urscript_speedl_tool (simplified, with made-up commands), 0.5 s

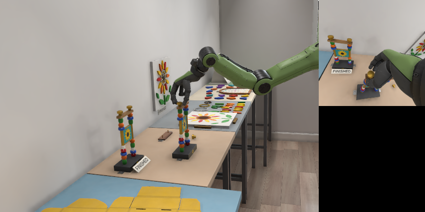R 67 306 1394, -20 96 -20, -70 0 71, 34, tips 14 21 124, 24 70 125, 6 71 125, -10 40 66. Base. Camera 554, -1 22 97, 100 6 0

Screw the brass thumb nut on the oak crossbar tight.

speedl(in_tool([0.000, 0.000, 0.003, 0.07, -0.29, -0.36]), a=5)
rq_move(169)
set_thumb([0.000, 0.000, 0.000])
set_index([0.000, 0.000, 0.000])
set_middle([0.000, 0.000, 0.000])
set_ring([0.000, 0.000, 0.000])
set_base([0.000, 0.000, 0.000])
